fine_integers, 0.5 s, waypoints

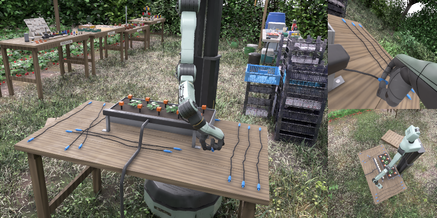R 466 373 807, -3 4 -100, -56 83 5, 0, tips 22 44 128, 25 66 131, 8 54 76, -14 52 68. Base. Camera 1612 797 1507, -79 -48 -38, -53 85 3
46632,37314,80745,9184,-29854,-672,0,2214,4353,12768,2476,6641,13069,818,5426,7617,-1351,5152,6789,0,0,0

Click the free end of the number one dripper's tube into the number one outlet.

42125,36608,90019,9182,-29803,-683,0,2524,6589,11462,2966,4343,11462,819,5444,7619,-1348,5093,6795,-7,0,-4
